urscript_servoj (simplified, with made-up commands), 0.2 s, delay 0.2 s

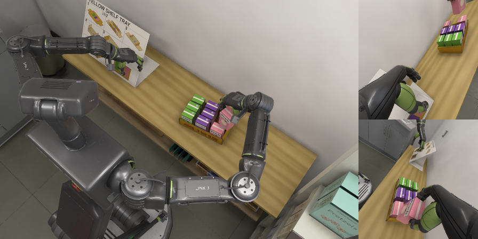R joints 80 52 -73 80 112 -75 -53, 526 -237 1027, -1 1 -100, 20 98 0, 51, tips 15 13 124, 24 78 125, 6 78 126, -10 43 56, -22 41 51. L joints 82 72 -85 122 70 -55 27, 448 242 997, 1 1 -100, -88 47 0, 60, tips 15 -9 124, 23 -84 125, 6 -84 125, -10 -40 66, -21 -40 59. Torso joints 459. Base. Camera -63 -482 2116, 36 31 -88, 64 -77 -1
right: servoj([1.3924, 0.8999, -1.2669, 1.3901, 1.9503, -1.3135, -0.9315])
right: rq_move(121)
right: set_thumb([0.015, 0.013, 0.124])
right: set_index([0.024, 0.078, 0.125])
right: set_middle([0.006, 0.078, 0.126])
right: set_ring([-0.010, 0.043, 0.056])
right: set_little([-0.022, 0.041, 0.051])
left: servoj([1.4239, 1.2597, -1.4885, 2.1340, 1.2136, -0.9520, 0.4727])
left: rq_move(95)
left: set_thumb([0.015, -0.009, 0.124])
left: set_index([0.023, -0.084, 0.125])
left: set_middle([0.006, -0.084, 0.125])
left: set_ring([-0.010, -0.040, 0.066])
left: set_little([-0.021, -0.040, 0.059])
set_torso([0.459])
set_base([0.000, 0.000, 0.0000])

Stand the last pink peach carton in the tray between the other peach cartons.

right: servoj([1.4083, 0.6906, -1.2762, 1.1263, 1.9993, -1.5100, -1.2901])
right: rq_move(160)
right: set_thumb([0.016, 0.025, 0.123])
right: set_index([0.023, 0.072, 0.125])
right: set_middle([0.006, 0.072, 0.124])
right: set_ring([-0.010, 0.044, 0.055])
right: set_little([-0.021, 0.041, 0.051])
left: servoj([1.3958, 1.5886, -1.4742, 2.1913, 1.2523, -0.9069, 0.4586])
left: rq_move(94)
left: set_little([-0.022, -0.040, 0.058])
set_base([0.000, 0.000, -0.0003])
